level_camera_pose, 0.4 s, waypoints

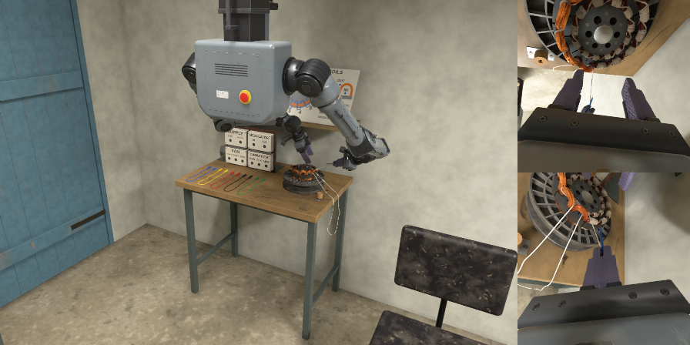R 393 714 1882, -52 48 70, 16 -75 64, 3. L 261 697 1936, 45 88 16, 28 -31 91, 60. Base. Camera 869, 0 37 93, 100 0 0
R598678721448548570516425564003 L565674734545588516528469591060 B500500500

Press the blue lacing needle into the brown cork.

R613672712466567566505431573000 L559672733541589518501479598060
